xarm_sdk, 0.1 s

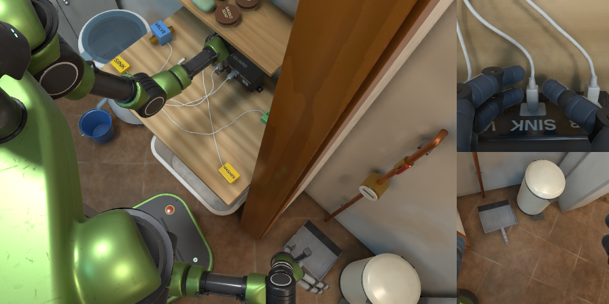R 439 -381 142, 59 -26 -76, 0 -95 32, 126, tips 0 -75 146, 12 74 147, -12 74 147. L 567 412 52, -1 0 -100, -15 99 0, 16, tips 0 17 144, 12 -16 146, -12 -16 146. Base. Camera 180 -324 1271, 19 31 -93, 87 -49 2
right.set_servo_cartesian([438.6, -380.5, 141.6, 157.4, -34.1, 12.9])
right.set_gripper_position(850)
right.move_thumb(0.0, -74.9, 145.6)
right.move_index(11.5, 73.6, 146.7)
right.move_middle(-11.5, 73.6, 146.7)
left.set_servo_cartesian([567.1, 412.2, 52.4, -179.8, -0.5, -171.1])
left.set_gripper_position(108)
left.move_thumb(0.0, 17.4, 144.4)
left.move_index(11.5, -15.8, 146.0)
left.move_middle(-11.5, -15.7, 145.8)
base.move(0.0, 0.0, 0.0)

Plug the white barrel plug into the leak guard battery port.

right.set_servo_cartesian([438.1, -380.8, 141.8, 157.4, -34.1, 12.9])
left.set_servo_cartesian([521.8, 432.1, 57.7, -179.8, -0.5, -170.1])
left.set_gripper_position(146)
left.move_thumb(0.0, 20.5, 144.9)
left.move_index(11.5, -19.0, 146.5)
left.move_middle(-11.5, -19.0, 146.3)
base.move(0.1, 0.0, 0.0)
